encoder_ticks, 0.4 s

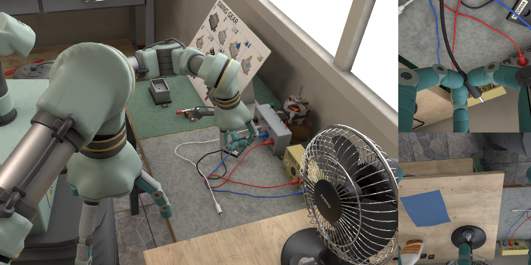R joints 168 54 -116 109 -97 150 105, 259 -302 396, -1 0 -100, 34 94 0, 142, tips 0 -82 147, 71 41 147, -71 41 147. L joints 88 27 -68 100 126 -136 40, 556 122 149, 29 2 -96, -19 98 -4, 4, tips 0 12 131, 6 -6 131, -4 -9 131. Torso joints 300. Camera 314 -678 881, 13 75 -65, 99 -11 7
3954,2660,731,3287,944,3750,3243,142,0,-82,147,71,41,147,-71,41,147,3052,2353,1280,3182,3480,500,2502,4,0,12,131,6,-6,131,-4,-9,131,300

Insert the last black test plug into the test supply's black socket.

3951,2663,735,3292,945,3747,3248,142,0,-82,147,71,41,147,-71,41,147,2869,2237,1452,2982,3155,542,2115,19,0,-11,112,-19,11,100,18,10,101,302
